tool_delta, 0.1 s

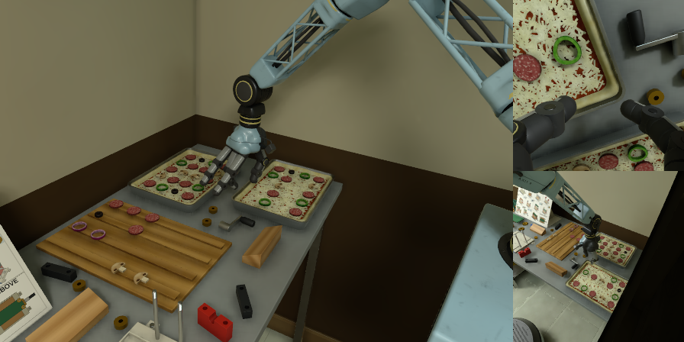R 6 543 982, -2 100 -1, -77 -2 -64, 49, tips 0 -37 176, 30 123 159, 0 35 178, -30 125 157. Camera 1515, 4 46 89, 100 -8 0

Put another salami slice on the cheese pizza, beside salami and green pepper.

R487553498500500501501t500500500i500503497m500500500r500500500
